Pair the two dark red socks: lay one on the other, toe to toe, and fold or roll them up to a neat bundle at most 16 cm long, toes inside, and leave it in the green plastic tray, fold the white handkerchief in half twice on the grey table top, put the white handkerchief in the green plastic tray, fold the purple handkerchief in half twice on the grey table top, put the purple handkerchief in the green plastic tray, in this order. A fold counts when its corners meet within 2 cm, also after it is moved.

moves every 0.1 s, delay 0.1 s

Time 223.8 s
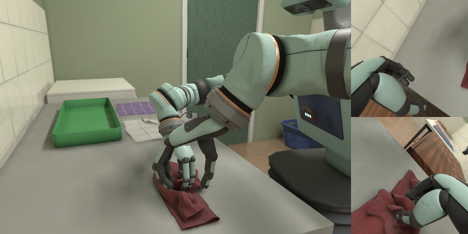C515 R506576387501600498533498405020t513523604i518556605m503556605e522539477 L505548340499600500599501490040t513487604i518435605m503434605e584499287

Rt500498500i500501500m501500500
Rm500498500
R501497501
Rt500501500i500499500
hold
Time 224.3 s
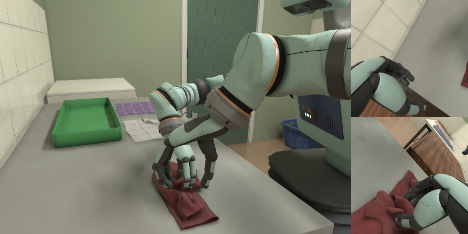C515 R506575387501600498533498405026t513520604i518559605m504558605e522539477 L505548340499600500599501490040t513487604i518435605m503434605e584499287

hold
R501492502t500493500i500506500m500506500
R501484502t500490500i500510500m500510500
R500475504500501500500
R499470508500504500500
R494474519500509500500
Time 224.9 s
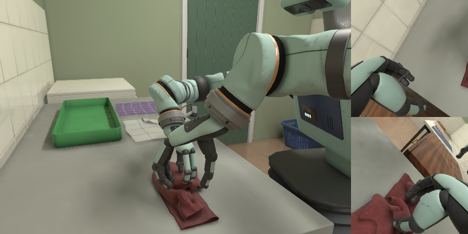C515 R506569388501600498532498405042t513513604i518566605m503567605e521535478 L505548340499600500599501490040t513487604i518435605m503434605e584499287

R490481531500515500500
R486486539500519500500
R485490542500520500500
R487492539500518500500
R489493533500516499500
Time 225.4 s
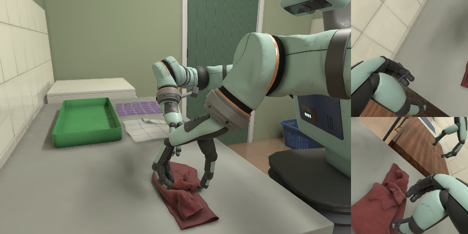C515 R499560404500600498504498400045t513511604i518568605m503568605e523528495 L505548340499600500599501490040t513487604i518435605m503434605e584499287

R492495524500512499500
R494496516500508500500
R497497508
hold
R501499501
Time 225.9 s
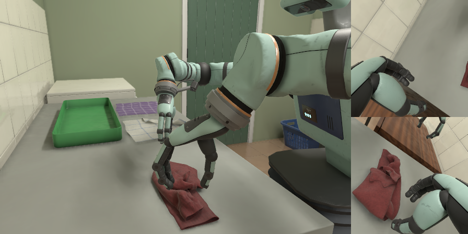C515 R495558416500600498484498401045t513511604i518568605m503568605e527526506 L505548340499600500599501490040t513487604i518435605m503434605e584499287

hold
R502500500
R504505498500501500500
R507513495501502500500
R509522492501502500500
R511527490500503500500
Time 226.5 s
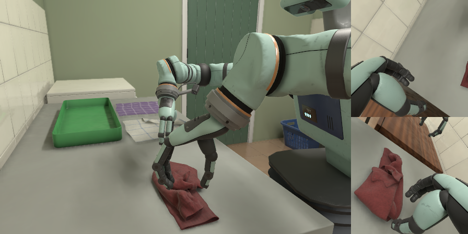C515 R496561415500600499483499402045t513511604i518568605m503568605e527527505 L505548340499600500599501490040t513487604i518435605m503434605e584499287

R510526492
R507522495500501501500
R504520498
R503518499500501500500
R502516500
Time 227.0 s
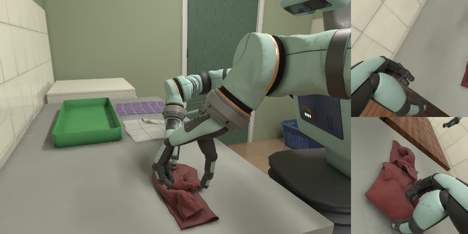C515 R500575411499600499480499402045t513511604i518568605m503568605e527535504 L505548340499600500599501490040t513487604i518435605m503434605e584499287

R501513500
R501508501
Ri500501501
Rm500501501
hold
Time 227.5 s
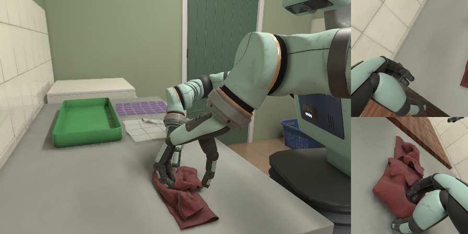C515 R500580410499600498479497402045t513511604i517568605m503568605e528539503 L505548340499600500599501490040t513487604i518435605m503434605e584499287

hold
Rt500504500i500497500m500497500
Rt500505500i500495500m500495500
Rt500505500
Rt500504500m500496500
Rt500504500i500496500m500496500
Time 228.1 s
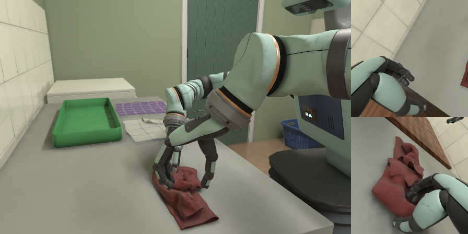C515 R500580410499600497479497402038t513515604i517565605m503565605e528539503 L505548340499600500599501490040t513487604i518435605m503434605e584499287

Rt500504500m500496500
Rt500504500m500496500
Rt500504500m500496500
Ri500497501m500496501
Rt500504500
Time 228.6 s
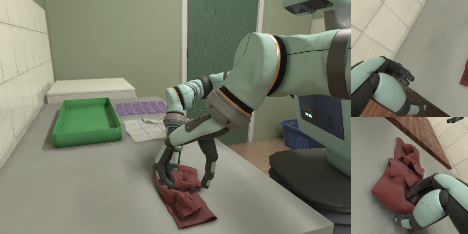C515 R500580410499600497479497402031t513520604i517564605m503562605e528539503 L505548340499600500599501490040t513487604i518435605m503434605e584499287

Ri501496500m501500500
Rt500504500i501495500
Rt500503500
Rt500503500i500501500
Rt500503500
Rt500504500
Ri500501501m500500501
Rt500504500m500501501
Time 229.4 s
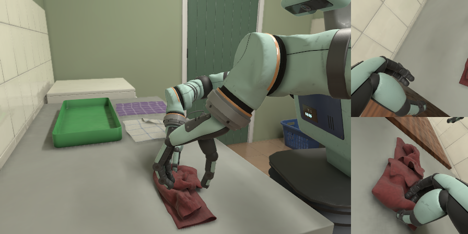C515 R500580410499600497479497402023t513528605i518564605m504563605e528539503 L505548340499600500599501490040t513487604i518435605m503434605e584499287

Rt500504500
Rt500504500
Rt500504500i500501500
Rt500505500
Rt500505500
Rt500506500
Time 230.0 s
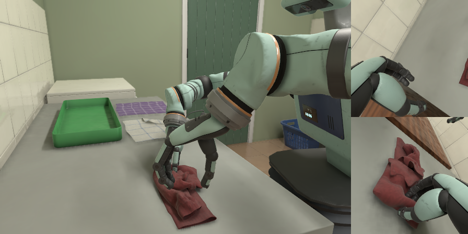C515 R500580410499600497479497402019t513532605i518564605m504563605e528539504 L505548340499600500599501490040t513487604i518435605m503434605e584499287

Rt500506499
Rt500507499i500499501m500499500
Rt502517494i500490499m500493499
Rt503527487i499482496m500489497
R501504502t504530483i499478494m500487496
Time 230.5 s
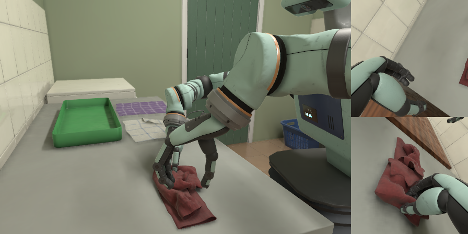C515 R500579410499600497479497402011t512540604i518564605m504563605e528539504 L505548340499600500599501490040t513487604i518435605m503434605e584499287

R501497502t504526485m500489497
R501489501502499500500
R502481496501497500500
R504477492500495500500
R505479490500494500500
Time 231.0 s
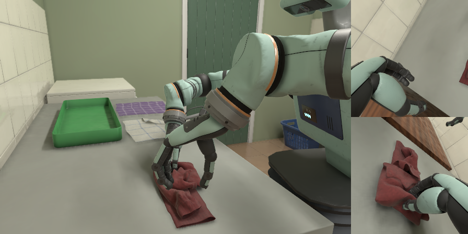C515 R500576409500600499481499402003t512544603i517560605m503560605e527536502 L505548340499600500599501490040t513487604i518435605m503434605e584499287

R504484491500495500500
R502491496
hold
hold
R501499501
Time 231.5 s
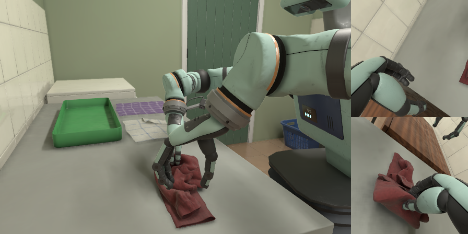C515 R501569406500600499487499401003t512544603i517560605m503560605e525532499 L505548340499600500599501490040t513487604i518435605m503434605e584499287

hold
hold
R501500500
hold
hold
R503493495500497500500
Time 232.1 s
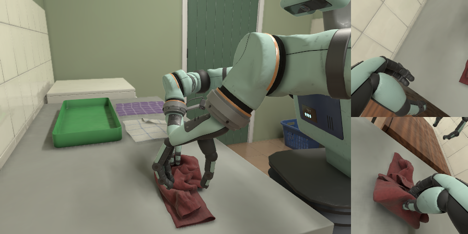C515 R501569406500600499487499401003t512544603i517560605m503560605e525532499 L505548340499600500599501490040t513487604i518435605m503434605e584499287

R505487488500493500500
R507481479500489500500
R508477472500486500500
R510481468500484500500
R511487467499483500500
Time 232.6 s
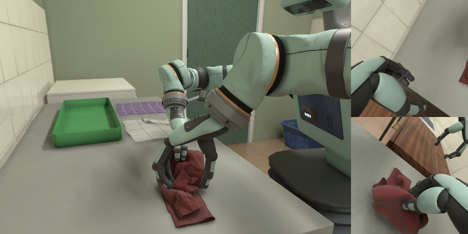C515 R504561395500600499506499400003t513544603i517560605m503559605e522529490 L505548340499600500599501490040t513487604i518435605m503434605e584499287

R511494466499483501500
R511500467500483501500
R510505468500483500500
R510509469499484500500
R509513474499486500500
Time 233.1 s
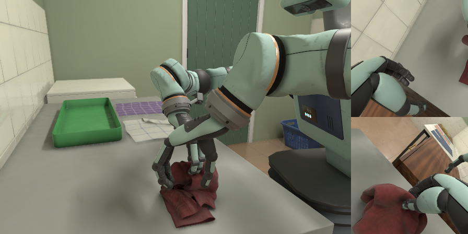C515 R509561376501600499538499408002t514544603i517560605m503559605e520529468 L505548340499600500599501490040t513487604i518435605m503434605e584499287

R508516479500489500500
R506518482500491501500
R506519485499492501500
R505518488499493501500
R504514491500494500500
